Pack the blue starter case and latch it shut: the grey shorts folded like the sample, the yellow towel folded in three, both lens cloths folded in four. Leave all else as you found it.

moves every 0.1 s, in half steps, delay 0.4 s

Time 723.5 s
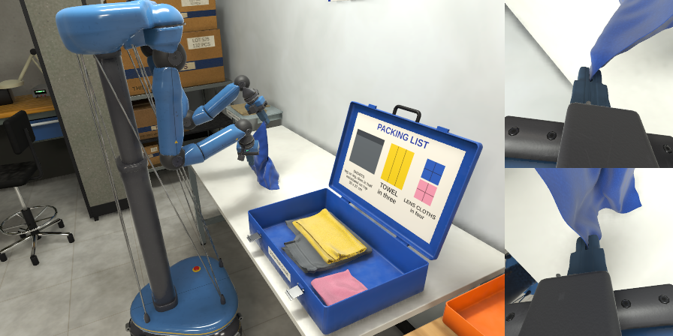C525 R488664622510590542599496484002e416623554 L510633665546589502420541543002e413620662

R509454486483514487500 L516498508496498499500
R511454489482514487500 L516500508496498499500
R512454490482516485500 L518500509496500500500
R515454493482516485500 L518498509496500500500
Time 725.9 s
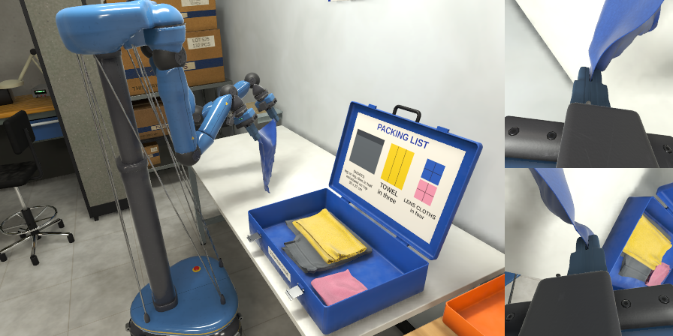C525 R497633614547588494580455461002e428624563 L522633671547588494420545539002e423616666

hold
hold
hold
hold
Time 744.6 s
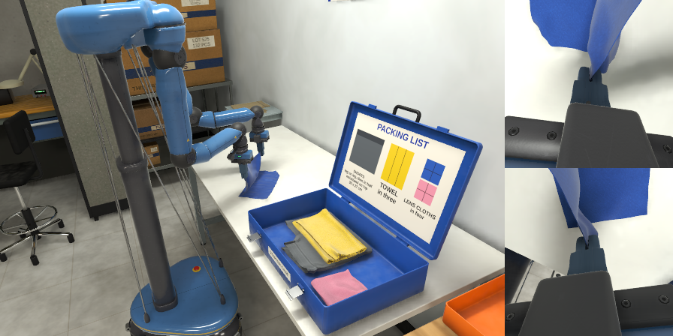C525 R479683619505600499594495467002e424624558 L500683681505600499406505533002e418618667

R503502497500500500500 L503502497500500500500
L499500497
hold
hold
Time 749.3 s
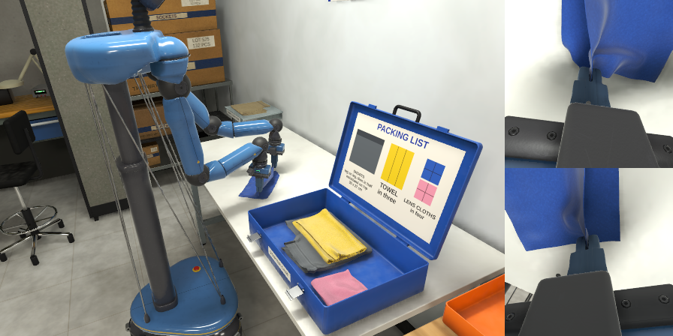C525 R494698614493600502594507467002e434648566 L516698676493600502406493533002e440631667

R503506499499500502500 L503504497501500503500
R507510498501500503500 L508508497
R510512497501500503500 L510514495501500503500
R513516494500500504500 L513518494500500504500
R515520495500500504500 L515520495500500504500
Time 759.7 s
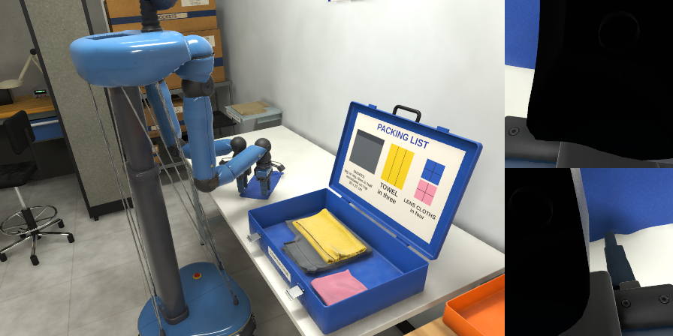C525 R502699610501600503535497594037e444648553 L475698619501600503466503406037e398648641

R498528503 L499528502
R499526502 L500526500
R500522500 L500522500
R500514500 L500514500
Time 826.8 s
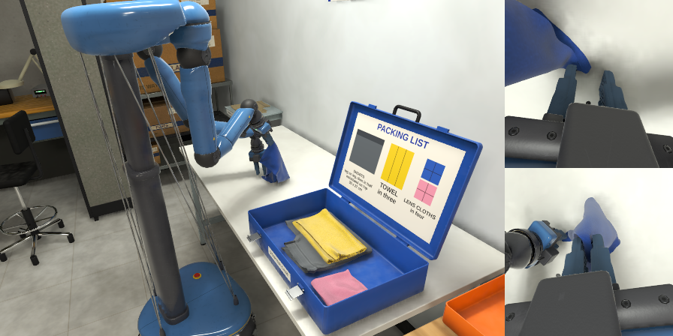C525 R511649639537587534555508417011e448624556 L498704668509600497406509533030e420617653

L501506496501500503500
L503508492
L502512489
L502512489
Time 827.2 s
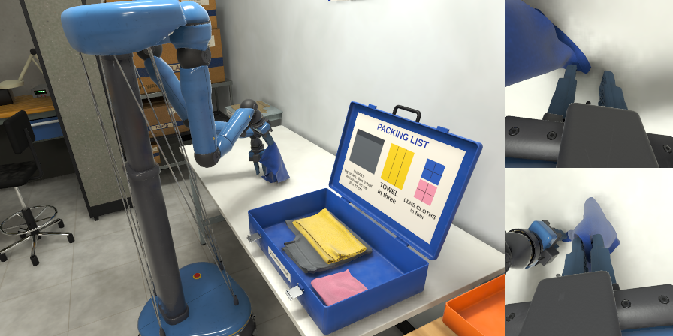C525 R511649639537587534555508417011e448624556 L498704668509600497406509533030e420617653

L503510492502500501500
L501510491
L502508494
L500508493
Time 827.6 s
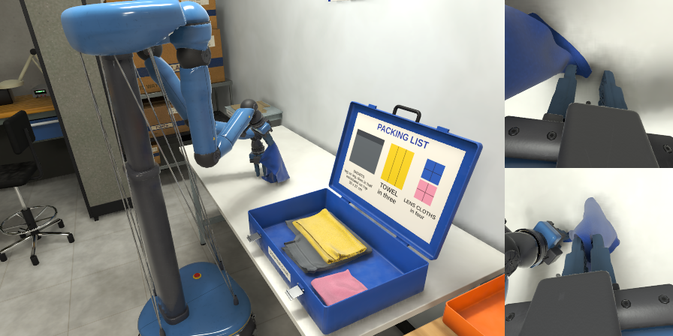C525 R511649639537587534555508417011e448624556 L498706666507600497406508533030e422616652

hold
L500508493498500499496
hold
hold
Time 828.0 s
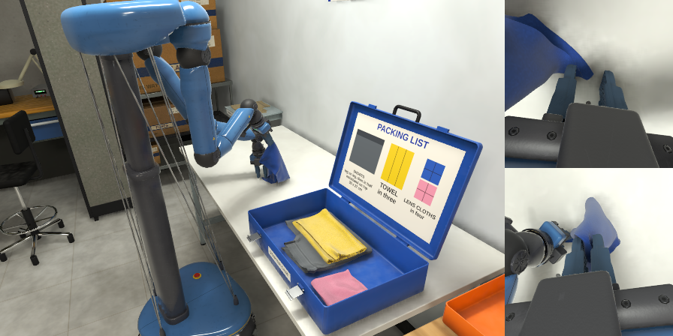C525 R511649639537586534555508417011e448623556 L499707665507600498406507534030e424615652

L502508494498498499500
L502508494498498499495
L505508493497498498500
L506508495496498495495
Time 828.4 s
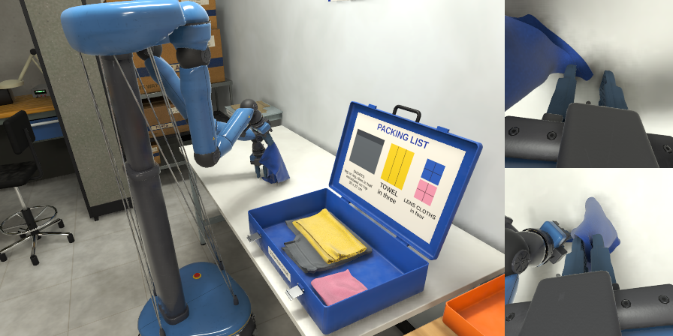C525 R511649639537586534555508417011e448624556 L499707665506600499406506534027e424615652

L507508493
L506508495497500493496
L509508494
L508508496497498493497
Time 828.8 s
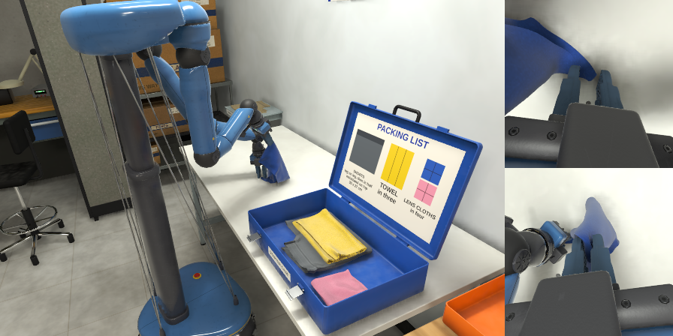C525 R511649639537586534555508417011e448624556 L499707665506600498406506534018e424615652

hold
L507508497498500496500
hold
hold
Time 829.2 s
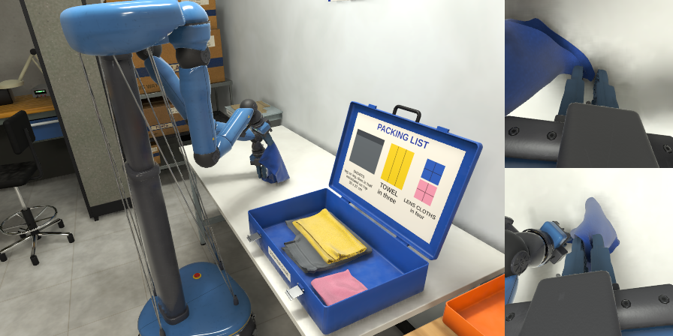C525 R511649639537586534555508417011e448624556 L499707664508600497406509534015e424615652

hold
hold
L508508496498500496497
L509508497497500493505
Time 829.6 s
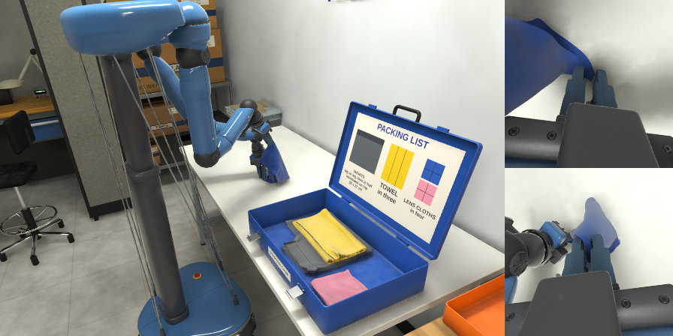C525 R511649639537586534555508417011e448624556 L500707664510599497406510534013e423616652

L511508495
L513508495
hold
L512508496499500497505
hold
L507506497498500499505
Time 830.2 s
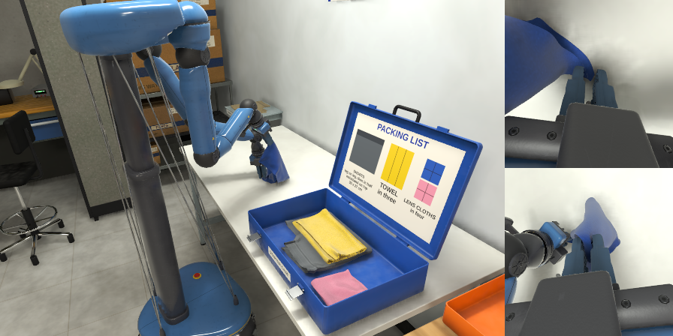C525 R511649639538586534555508417011e448624556 L500707664512599496407512534010e423616652

L509506497
L504506498498500499505
hold
hold
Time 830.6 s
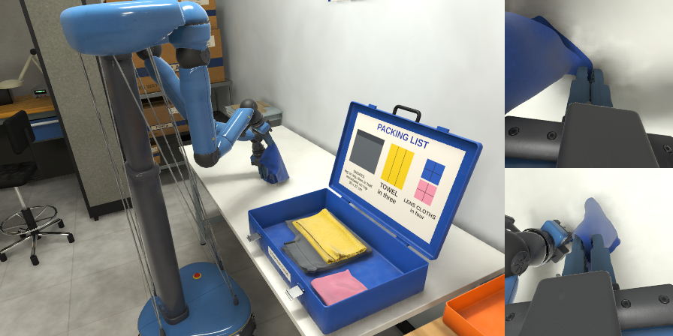C525 R511649639537586534555508417011e448624556 L502707663512599496407513534002e424615652

hold
R501500498 L501502503501500498500
R498498496497498501500 L503494507
R496494492496494499500 L504480512499498497500
R492490490495492497500 L505468518501498496500
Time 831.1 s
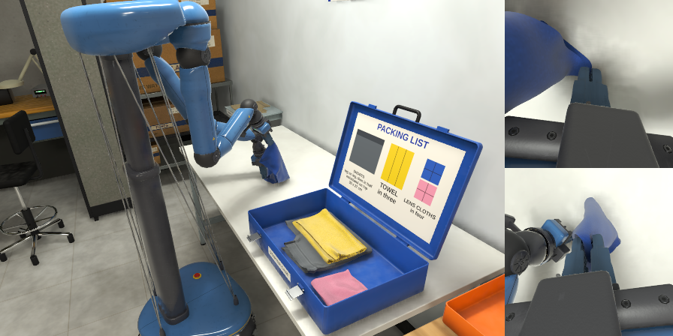C525 R511649639537586534555508417011e448624556 L502707663513599495407514534002e424615652

R490490486492492497500 L505458521502500494500
R488488485491490496500 L509452523500500493500
R490488486491490496500 L509452523500500493500
R490490486491490496500 L510452524500500493500
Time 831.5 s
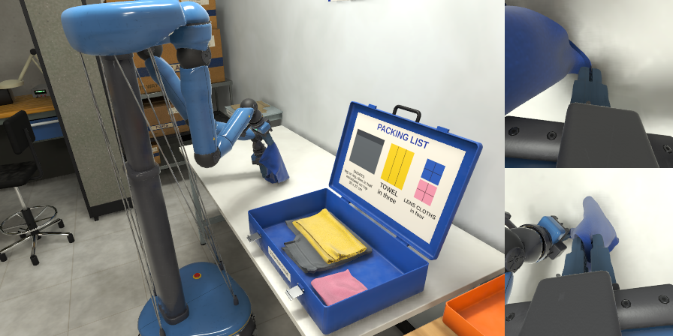C525 R511648638537587533557507418011e448624556 L503705664514599495407515533002e422616652

R490490486491490496500 L511452522502500494500
R490490486492490497500 L511454522501500496500
R492490487492492497500 L510452521499500494500
R491490489493492496500 L511450520500500493500
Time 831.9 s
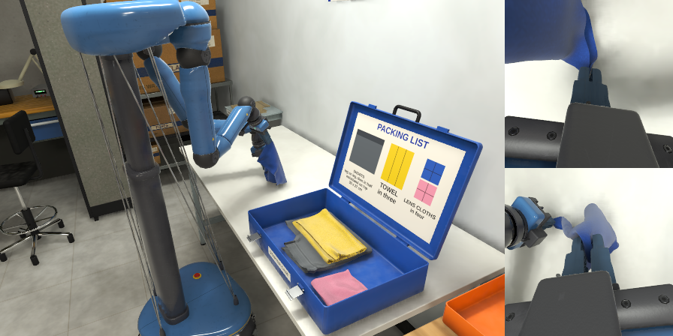C525 R508645635537588530563499423011e447624554 L505694670520598496408520533002e417618653

R491490489493492496500 L509450518502500494500
R492490487492492497500 L510450517502500494500
R492490487492490497500 L510450517500500493500
R491490489492490497500 L510450517499500494500
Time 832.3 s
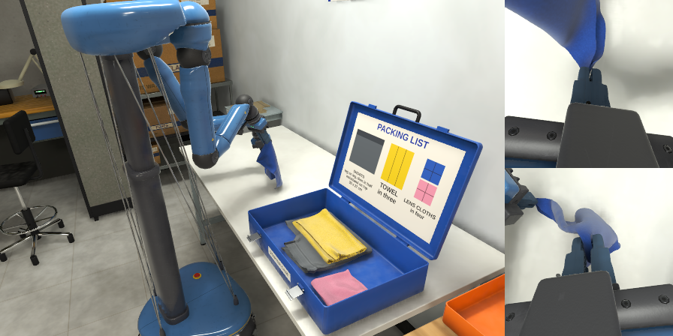C525 R507644632537589527568494427011e446623553 L507685674524597496409524533002e417618654

R491490489492492497500 L510448514501500496500
R492490487492492497500 L509448511501500496500
R492492487493492496500 L509448511500500493500
R492490487493492496500 L509448511500500493500
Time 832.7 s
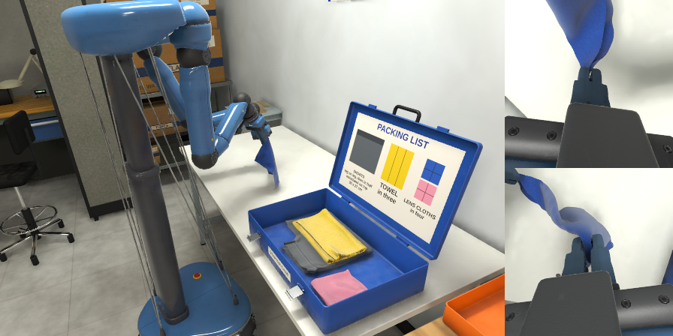C525 R505641629538589525573488432011e446623552 L509673678529596497410528533002e416618655

R491490489492492497500 L508448510501500496500
R491490489492492497500 L509446508501500496500
R492490487492490497500 L510446507500500493500
R492490487492490497500 L508448503500500493500
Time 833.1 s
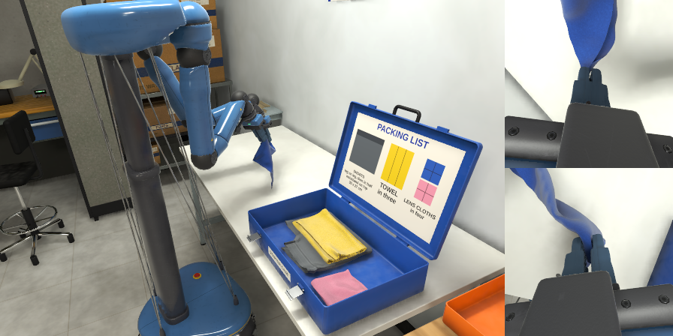C525 R503639627539589523576482438011e445623551 L511662681533594497411532533002e417618656

R492490487492492497500 L506448502500500493500
R490490486492492497500 L506448502
R491490489495492497500 L506450502501500496500
R492492490495492497500 L506458502501500496500
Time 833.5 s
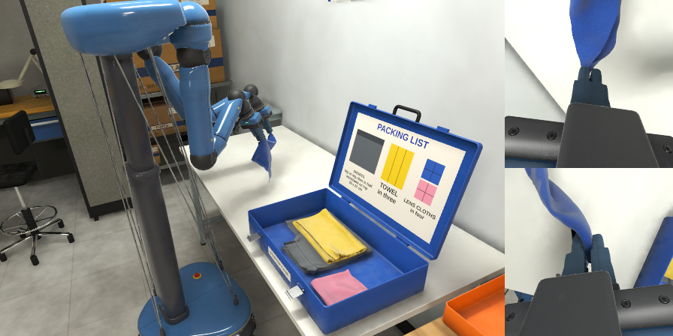C525 R501637624540589520580476446011e445623550 L513649683538592498413537534002e419617657

R496494492 L503472499501500496500
R498496496496498499500 L502482501
R498498499
hold
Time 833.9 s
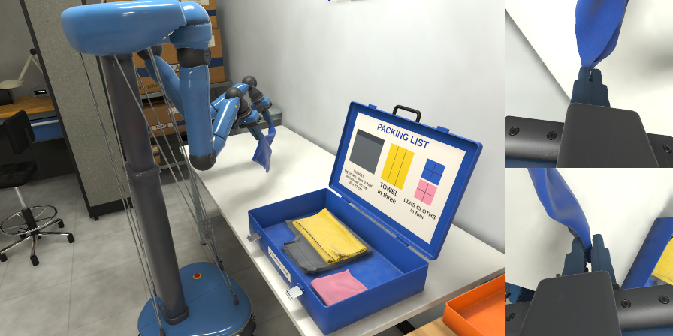C525 R499635621541589518583472452011e444623548 L515637684542591498415540534002e422615658

L500500500
hold
hold
hold
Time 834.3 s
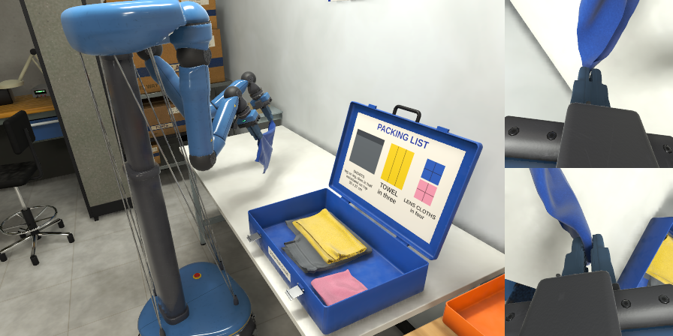C525 R498634620541589517583470454011e445623549 L515634684543590498415541534002e422615659

hold
hold
hold
hold
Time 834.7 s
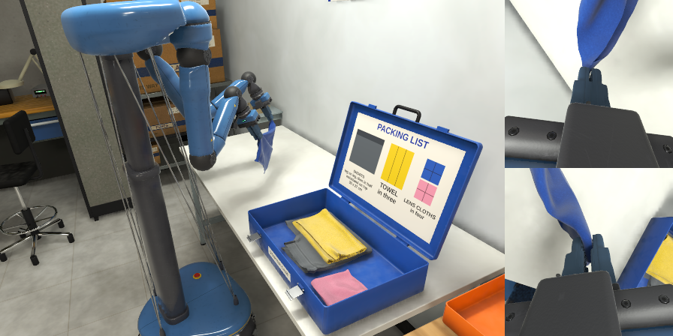C525 R498634620541589517583470454011e445623549 L515634684543590498415541534002e422615659

hold
hold
hold
hold
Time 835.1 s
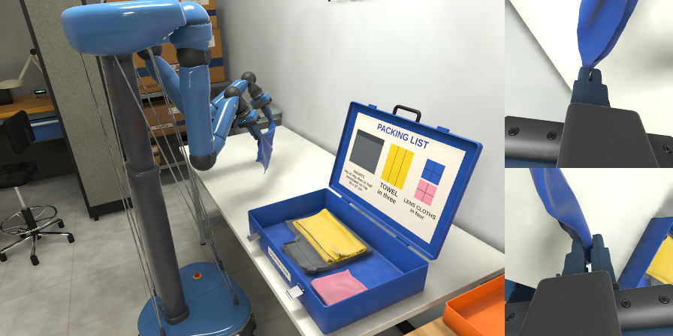C525 R498634620541589517583470454011e445623549 L515634684543590498415541534002e422615659

hold
R500504500 L501504498
R503512499 L503510499498498499500
R506522499502500501500 L507522500
R510530500 L510532500
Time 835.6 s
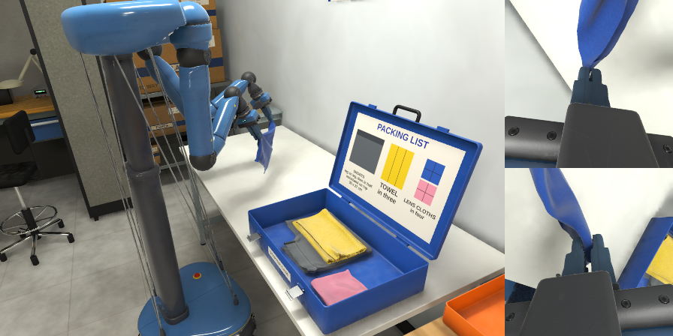C525 R498634620541589517583470454011e445623549 L515634684543590498415541534002e422615659

R516536498502502501500 L514538497
R518540498501502503500 L517540497
R521540497499504504500 L521538497
R526536498500504507500 L524534497
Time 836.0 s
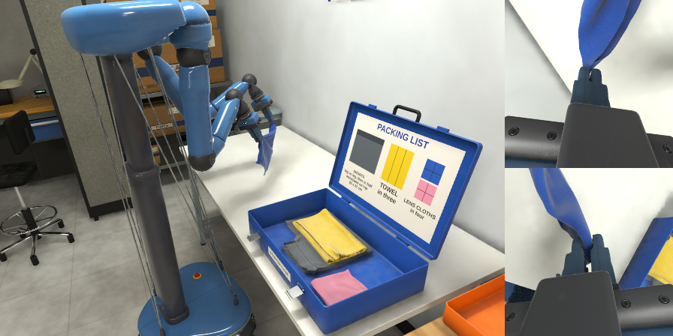C525 R500639620541590517584471454011e443623547 L517639684544590498415542533002e422615658

R528534497500504507500 L526530498
R531534497498506506500 L527530499
R534534496498506506500 L528528497
R534532496500506507500 L528526497
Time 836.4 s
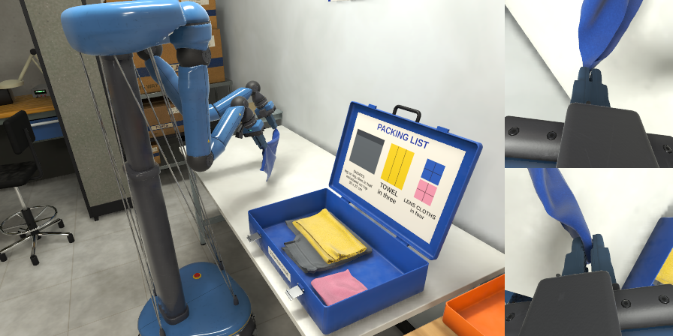C525 R505647620538591516583474451011e443623547 L521647683543590498415542533002e423615658

R531532497500504507500 L528526497
R531532497498504506500 L527526496
R531534497498506506500 L527524496
R531534497500506507500 L524524497
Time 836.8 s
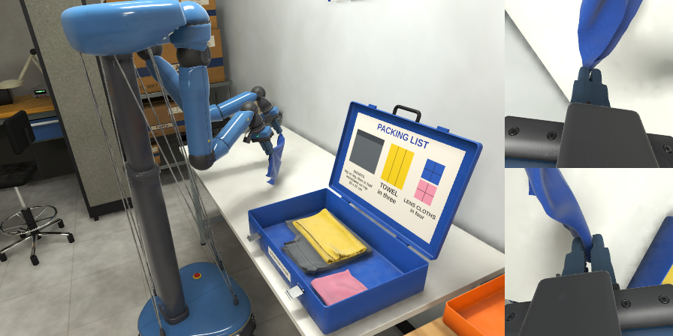C525 R512655619533593514582478448011e444623551 L528654683543590498415542533002e427613659

R531532497501504506500 L521522497
R530534499499504504500 L520520499
R528534497498504506500 L518518498
R528534497498504506500 L514516497
